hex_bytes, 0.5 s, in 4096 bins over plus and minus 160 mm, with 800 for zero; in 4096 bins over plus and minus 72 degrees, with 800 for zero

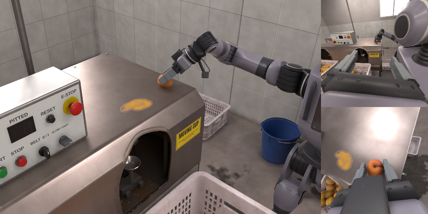R 18 627 1163, -71 70 4, 22 16 96, 50. L 619 458 755, -84 7 54, 53 26 80, 94. Camera 1790, 0 55 84, 100 0 0

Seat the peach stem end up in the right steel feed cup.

80B7CD7D080080080088A800800800800800800000
